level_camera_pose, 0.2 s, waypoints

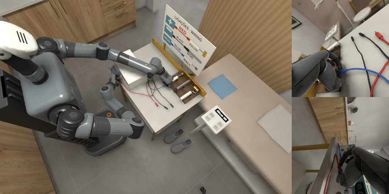R -200 986 580, 59 69 43, -42 -20 89, 0, tips 17 35 108, 25 57 109, 6 45 63, -14 43 56. L 161 997 540, 11 99 8, -82 4 57, 0, tips 15 -35 107, 25 -54 110, 6 -45 63, -14 -43 56. Base. Camera 1827, 0 92 40, 100 0 0
R450747395559569543458480589000t500500500i500500500m500500500r500500500 L540749385511599508418504557000t500500500i500500500m500500500r500500500 B500500500

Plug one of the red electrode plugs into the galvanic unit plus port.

R452747396559569543459480589000t502514493i499488493 L541749385512599509418505556000t505481490i498518487r500499500
